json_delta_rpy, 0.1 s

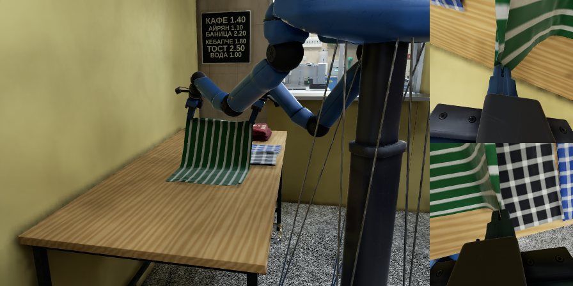R 590 -40 1042, 37 13 -92, 68 -71 18, 2. L 809 188 1056, 51 -2 -86, -58 73 -36, 2. Base. Camera -772 978 1359, 84 -49 -25, -51 -86 -2

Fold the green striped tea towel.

{"right": {"position": {"x": -6.6, "y": 9.7, "z": -4.9}, "grip": 0.00}, "left": {"position": {"x": -6.5, "y": 9.5, "z": -5.4}, "rotation": {"roll": 0.6, "pitch": 1.0, "yaw": -0.3}, "grip": 0.01}}
